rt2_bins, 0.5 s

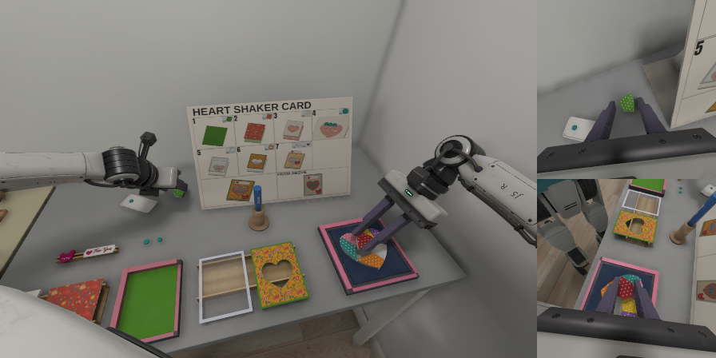R 510 -68 65, -35 41 -84, 75 66 1, 32. L 499 482 41, 54 20 -82, 35 -94 0, 50. Base. Head 22 44. Camera 146 30 553, 67 27 -69, 37 -93 0

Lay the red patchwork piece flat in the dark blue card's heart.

0 128 123 116 127 127 134 192 128 128 128 128 128 128 155 128 128 128 128 128
